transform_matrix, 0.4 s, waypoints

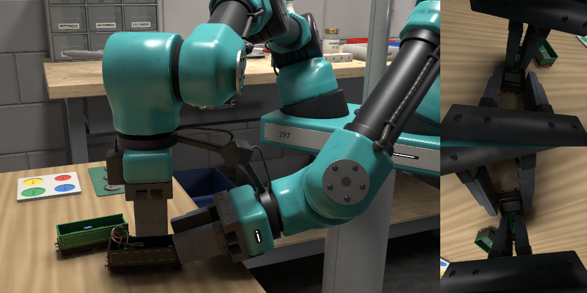R 834 -3 61, 1 0 -100, 75 66 1, 8. L 808 27 37, 65 -71 -26, -74 -68 0, 34. Camera 1228 369 329, -79 -54 -30, -56 83 0
right matrix: -0.665 0.747 0.008 0.834 0.747 0.665 0.004 -0.003 -0.002 0.009 -1.000 0.061; gripper: 0.008
left matrix: 0.174 -0.737 0.653 0.808 -0.189 -0.676 -0.712 0.027 0.966 0.000 -0.257 0.037; gripper: 0.034

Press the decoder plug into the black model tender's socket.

right matrix: -0.665 0.747 0.006 0.823 0.747 0.665 0.004 -0.006 -0.001 0.007 -1.000 0.114; gripper: 0.009
left matrix: 0.176 -0.737 0.653 0.808 -0.191 -0.676 -0.712 0.027 0.966 0.000 -0.259 0.036; gripper: 0.028
